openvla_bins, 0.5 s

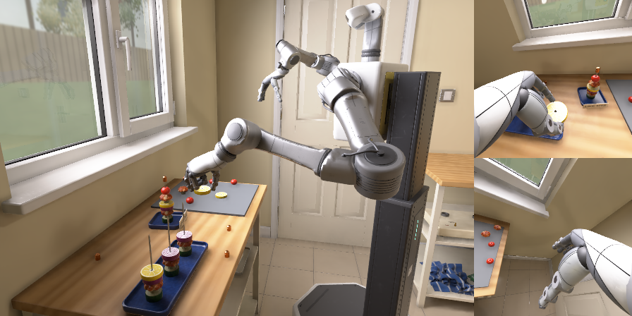R 165 -297 1541, 1 97 25, -73 -17 67, 104, tips 9 -10 133, 25 112 135, 7 113 135, -11 113 131. L -111 89 934, -8 77 64, 98 -7 21, 32, tips 13 -15 134, 17 -78 135, 7 -49 68, -11 -46 60. Base. Camera 536, -1 -97 -26

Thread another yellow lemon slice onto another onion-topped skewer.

128 128 128 128 128 128 255 128 128 128 128 128 128 128 128 128 128 128 128 112 150 44 126 63 111 41 128 128 128 128 128 128 128 128 128 128 128 128 128 128 128
